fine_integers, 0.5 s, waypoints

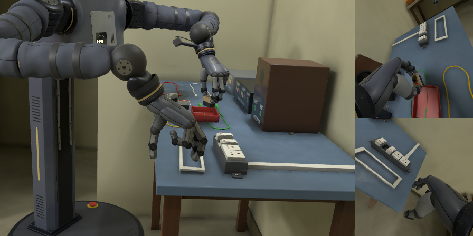R 580 -351 72, 0 0 -100, 84 54 0, 73, tips 15 3 125, 24 90 126, 6 91 125, -10 40 66, -22 39 60. L 464 117 91, 0 0 -100, -86 51 0, 38, tips 15 -20 124, 23 -73 125, 6 -73 125, -10 -43 56, -22 -42 51. Base. Camera 933 -1065 391, -42 86 -29, 89 46 6
57977,-35141,7215,15070,27540,12,7321,1497,258,12478,2372,9027,12555,588,9132,12533,-991,4047,6564,-2165,3890,5974,46368,11696,9072,-15468,27303,-47,3796,1484,-1987,12435,2332,-7286,12531,580,-7280,12526,-1026,-4301,5588,-2194,-4191,5053,0,0,0

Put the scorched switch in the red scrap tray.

57983,-35150,7227,15070,27532,3,7304,1477,225,12481,2367,9101,12553,585,9168,12525,-995,4055,6575,-2142,3881,5969,42934,16883,7804,-11873,29058,-22,2253,1715,-5061,11536,2216,-5683,12135,565,-5703,12033,-1039,-4329,5577,-2155,-4189,5046,9,0,1
